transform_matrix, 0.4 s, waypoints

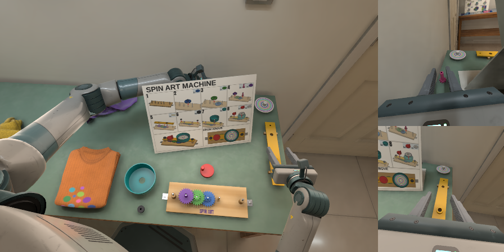R 674 -261 72, 73 41 -55, 49 -87 -1, 62. L 856 56 80, 63 -62 -46, -70 -71 0, 32. Base. Camera 217 -143 832, 43 27 -86, 52 -86 -2
right matrix: 0.483 0.487 0.727 0.674 0.262 -0.873 0.411 -0.261 0.835 -0.008 -0.550 0.072; gripper: 0.062
left matrix: 0.331 -0.701 0.631 0.856 -0.320 -0.713 -0.624 0.056 0.888 0.004 -0.460 0.080; gripper: 0.032
base: 0.000 0.000 0.000

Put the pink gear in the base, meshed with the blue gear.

right matrix: 0.488 0.453 0.746 0.681 0.247 -0.892 0.380 -0.261 0.837 -0.001 -0.547 0.062
left matrix: 0.330 -0.702 0.631 0.856 -0.320 -0.713 -0.624 0.056 0.888 0.004 -0.460 0.080
